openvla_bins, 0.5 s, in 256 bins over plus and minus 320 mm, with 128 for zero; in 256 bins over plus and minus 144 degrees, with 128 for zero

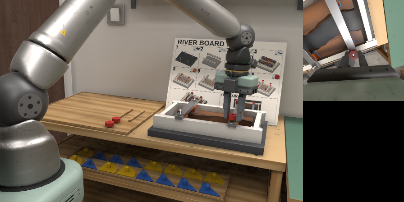R 237 42 898, -2 96 27, 78 18 -60, 28. Base. Camera 375, 2 -96 -27

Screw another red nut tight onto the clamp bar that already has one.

128 128 128 128 131 129 88 128 128 128
